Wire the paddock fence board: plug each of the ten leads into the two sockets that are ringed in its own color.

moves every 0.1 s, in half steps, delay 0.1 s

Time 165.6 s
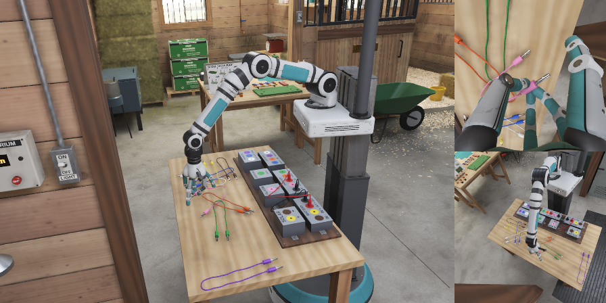C525 R455692572496600498417497555009t500486645i589471645m506510645r494510644l411471645e529560605

R516396517498496505500
R518398521498494505500
R518398523499496507500
R521398524497496508500
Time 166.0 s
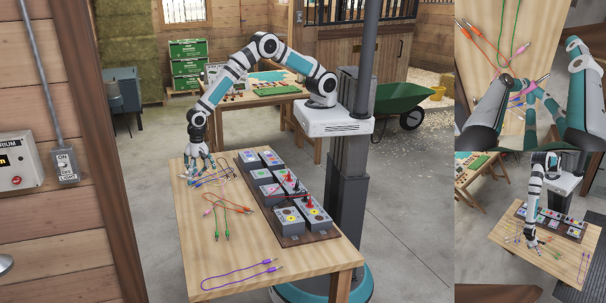C525 R457672575492600497415495553009t500486645i589471645m506510645r494510644l411471645e536546609

R521398524497496508500
R518398523498496510500
R518398521497496512500
R518398521497496512500
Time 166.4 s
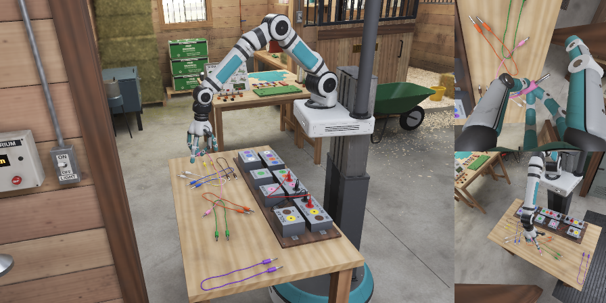C525 R461648580483598494414489550009t500486645i589471645m506510645r494510644l411471645e553527617

R515398520497496512500
R514396518496496515500
R513396516496496515500
R513396514496494517500
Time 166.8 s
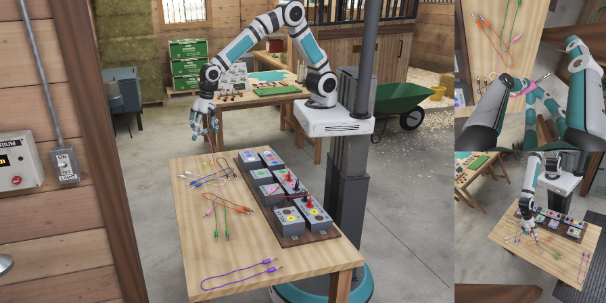C525 R464628584474596490414482548009t500486645i589471645m506510645r494510644l411471645e564519622

R512396512497494519500
R511396510495496519500
R509396511495496519500
R507396510495494519500
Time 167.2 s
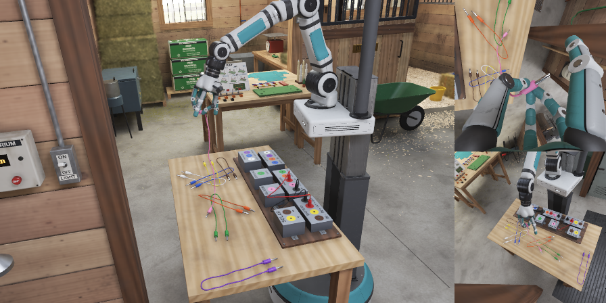C525 R466603586460591486416470545009t500486645i589471645m506510645r494510644l411471645e583512629

R508396508495494519500
R506400504497496519500
R504408505497496519500
R503438503497496514500
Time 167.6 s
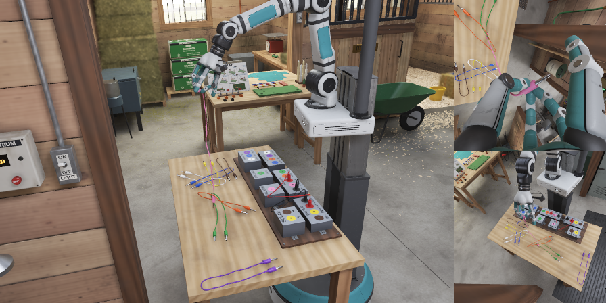C525 R466583587449584482419461543009t500486645i589471645m506510645r494510644l411471645e592510632

R503474503
hold
hold
R502498504
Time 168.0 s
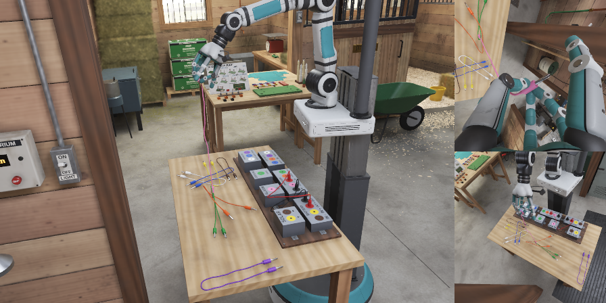C525 R467575587445581480421456542009t500486645i589471645m506510645r494510644l411471645e596509634

hold
hold
R502498506
R502498506
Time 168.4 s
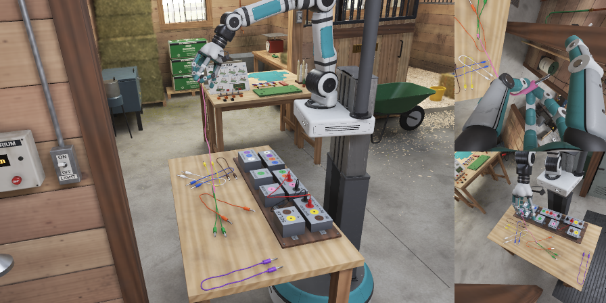C525 R466575587445581480421456542009t500486645i589471645m506510645r494510644l411471645e596509634

hold
hold
hold
hold
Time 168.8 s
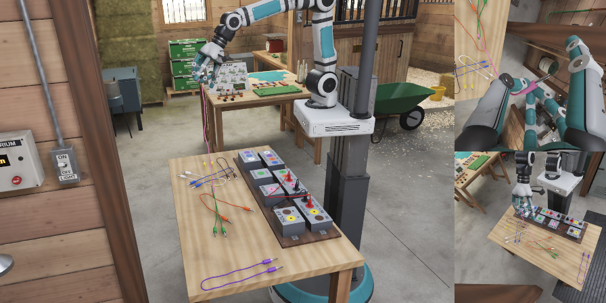C525 R466575587445581480421456542009t500486645i589471645m506510645r494510644l411471645e596509634

hold
R493528483504496494500
R483562466508492488500
R486584458508492483500
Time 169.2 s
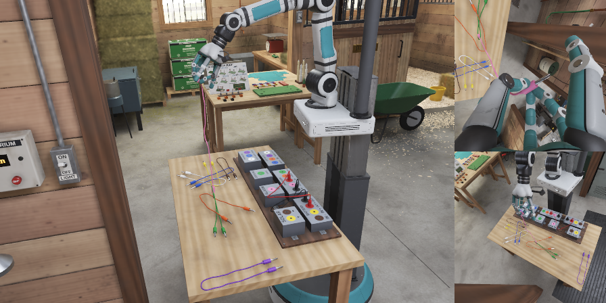C525 R466579584448583481418458540009t500486645i589471645m506510645r494510644l411471645e590510631

R500588459507490482500
R514588457508488483500
R520580450509486485500
R526570439507484486500
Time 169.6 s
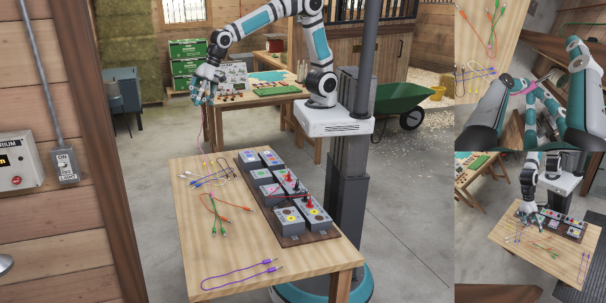C525 R466599574460590483411467530009t500486645i589471645m506510645r494510644l411471645e578513625

R531560430506482489500
R534548422505480491500
R536538417506478493500
R536538417506480493500
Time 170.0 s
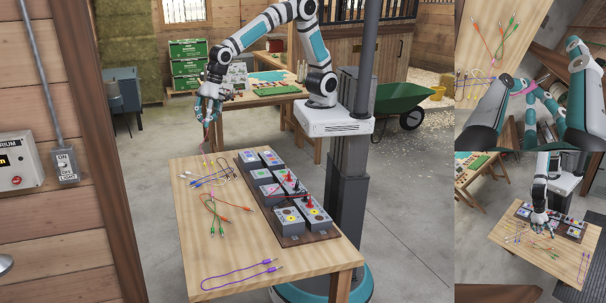C525 R472612558470594483405473516009t500486645i589471645m506510645r494510644l411471645e572517617

R534544418506480493500
R532552423505480491500
R531558426505482491500
R531562430506484493500
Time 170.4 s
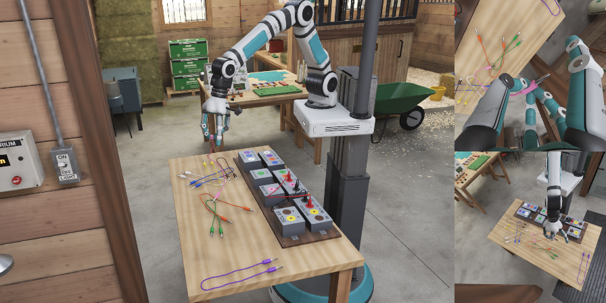C525 R479621541477596484403477502009t500486645i589471645m506510645r494510644l411471645e568521609

R530566433506484493500
R528572438506484493500
R525576441506486493500
R524578446506486493500
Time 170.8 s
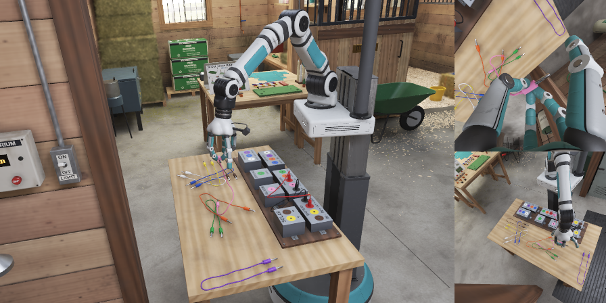C525 R485637526485598487402483489009t500486645i589471645m506510645r494510644l411471645e561530597

R523582448506486493500
R521586452506488493500
R518586457507490495500
R518588462507490495500
